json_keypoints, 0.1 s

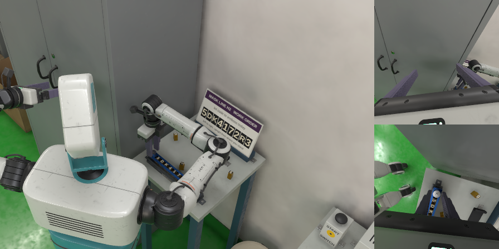R 473 -64 74, 1 0 -100, 92 -38 1, 34. L 392 256 404, 85 -38 -37, -26 -90 34, 128. Base. Camera -614 -406 1405, 68 13 -72, 24 -97 5
{"right": {"points": [472.6, -63.6, 194.4, 448.4, -53.4, 74.2, 498.1, -74.0, 74.5]}, "left": {"points": [290.5, 302.5, 448.3, 372.8, 189.6, 429.4, 411.5, 323.2, 379.0]}, "base": [0.0, 0.0, 0.000]}

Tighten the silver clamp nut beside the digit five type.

{"right": {"points": [468.4, -78.3, 214.1, 445.5, -60.8, 94.5, 495.3, -81.4, 94.1]}, "left": {"points": [290.3, 302.6, 448.3, 372.6, 189.7, 429.5, 411.3, 323.3, 379.0]}, "base": [-0.2, 0.0, 0.000]}
